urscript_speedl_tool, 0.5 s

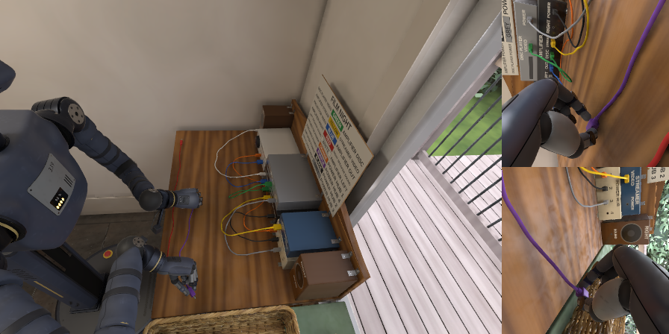R -115 814 226, 31 78 -55, 88 -2 47, 0, tips 9 36 124, 16 58 126, 7 45 62, -10 43 56, -22 42 51. L -159 852 570, 4 77 63, -100 3 3, 4, tips 15 -33 123, 16 -61 124, 6 -43 73, -10 -40 65, -21 -39 59. Base. Camera 870, 7 74 67, 100 -9 0

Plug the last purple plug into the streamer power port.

speedl(in_tool([0.000, 0.000, 0.000, 0.00, 0.00, 0.00]), a=5) # right
rq_move(255) # right
set_thumb([0.000, 0.000, 0.000]) # right
set_index([0.000, 0.000, 0.000]) # right
set_middle([0.000, 0.000, 0.000]) # right
set_ring([0.000, 0.000, 0.000]) # right
set_little([0.000, 0.000, 0.000]) # right
speedl(in_tool([0.005, 0.002, 0.007, 0.00, 0.00, 0.00]), a=5) # left
rq_move(245) # left
set_thumb([0.000, -0.003, 0.002]) # left
set_index([0.001, 0.002, 0.002]) # left
set_middle([0.000, 0.000, 0.002]) # left
set_ring([0.000, -0.001, 0.002]) # left
set_little([0.000, 0.000, 0.000]) # left
set_base([0.000, 0.000, 0.000])
